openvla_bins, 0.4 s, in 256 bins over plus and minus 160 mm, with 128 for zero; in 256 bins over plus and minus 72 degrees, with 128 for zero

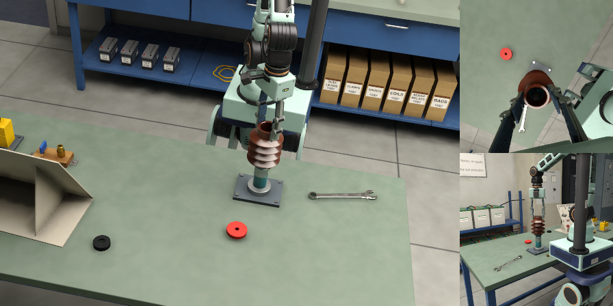R 104 -71 1594, -8 76 64, -51 -58 63, 57. Base. Camera 1205, 8 -76 -64

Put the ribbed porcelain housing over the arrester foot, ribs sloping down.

124 166 160 128 128 128 80 128 128 128
